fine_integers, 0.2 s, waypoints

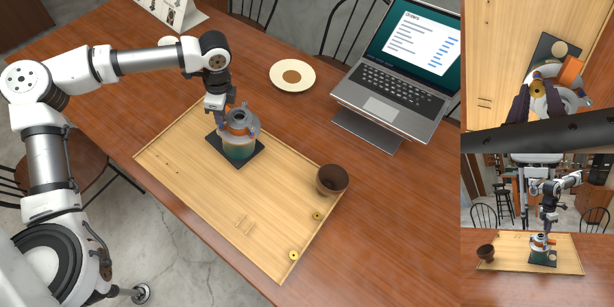R 727 86 934, 0 0 -100, 89 46 0, 24. Base. Camera 385 -250 1537, 38 34 -86, 64 -77 -2
72740,8615,93385,16270,26839,-54,2372,0,0,0

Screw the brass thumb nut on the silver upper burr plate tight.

72851,8705,93385,20893,23429,-62,1684,-1,6,2
